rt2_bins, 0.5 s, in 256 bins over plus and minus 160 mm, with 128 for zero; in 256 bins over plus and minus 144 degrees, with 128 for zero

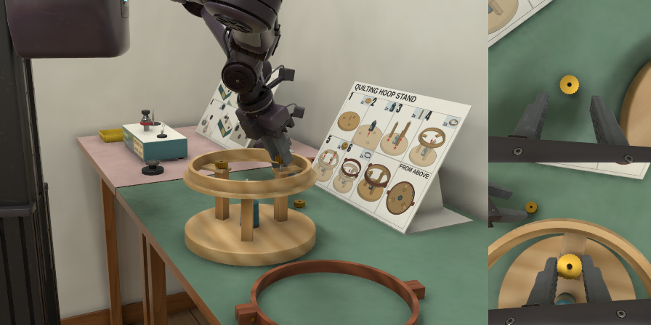R 434 -29 170, 41 26 -87, 53 -85 0, 26. L 487 129 64, 37 -19 -91, -46 -89 0, 46. Base. Camera 218 -1120 471, 12 95 -27, 99 -13 0

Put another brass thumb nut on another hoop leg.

0 128 128 120 128 128 128 225 128 128 128 128 128 128 148 128 128 128
